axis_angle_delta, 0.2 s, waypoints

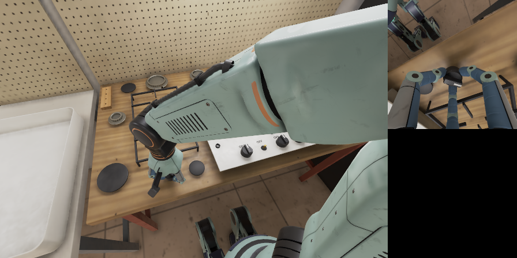R 274 203 856, 0 0 -100, 85 53 0, 30, tips 0 -21 145, 20 12 145, -21 13 145. Base. Head -17 53. Camera 65 188 1349, 58 -18 -79, -30 -96 0

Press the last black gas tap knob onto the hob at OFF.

position: 0.7 -2.1 3.4; rotation: 0.00 0.00 -1.00 4.0; gripper: 1.5; thumb: 0.0 3.2 -2.0; index: -3.9 -2.3 -3.3; middle: 3.9 -2.3 -3.2
base: 0.0 0.0 0.0
